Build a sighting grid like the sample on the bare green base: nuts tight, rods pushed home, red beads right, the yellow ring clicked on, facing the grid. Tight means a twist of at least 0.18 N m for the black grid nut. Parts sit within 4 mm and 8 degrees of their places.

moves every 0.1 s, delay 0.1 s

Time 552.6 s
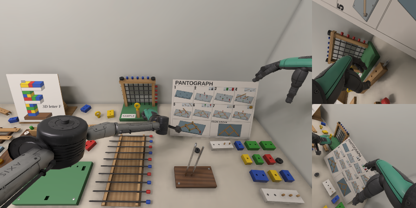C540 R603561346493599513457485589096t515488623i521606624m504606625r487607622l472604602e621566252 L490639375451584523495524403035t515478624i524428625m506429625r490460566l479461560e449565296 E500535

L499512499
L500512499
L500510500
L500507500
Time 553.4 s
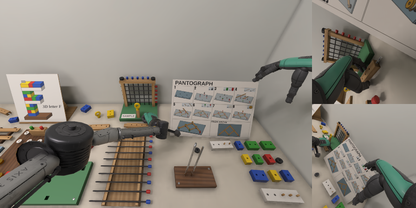C540 R603561346493599513457485589096t515488623i521606624m504606625r487607622l472604602e621566252 L490645375451584523495524403034t513477624i524428625m506429625r490460566l479461560e452568294 E500535

Lt503502500
L499502500
Lt504502501
Lt503499501i500503500m500503500
Lt502497501i500505500m500505500
Lt502496500
Lt502495500i500505500m500505500
Lt502495500i500505500m500505500
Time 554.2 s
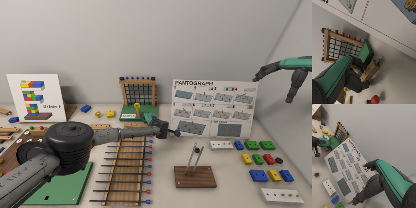C540 R603561346493599513457485589096t515488623i521606624m504606625r487607622l472604602e621566252 L490645375451584523495524403028t513476624i524432625m506433625r490460566l479461560e452568295 E500535

Lt502495500i500505500m501500500
Lt502500500i500501500m500501500
Lt502495499i500502499m500503499r500500499l500500499
Lt503491498i499504499m500506498r500500497l501500497
Lm500505498
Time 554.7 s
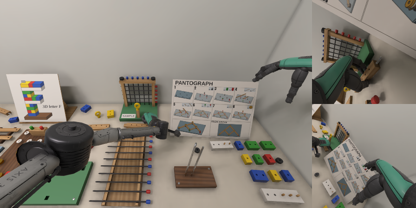C540 R603561346493599513457485589096t515488623i521606624m504606625r487607622l472604602e621566252 L490645375451584523495524403023t513473624i524435625m506435625r490460566l478461559e452569294 E500535

Lt503491498i499504499m500505498r500500497
L499498500r500500497l501500497
L499494500
L500488501t502493498m500504499r500500497
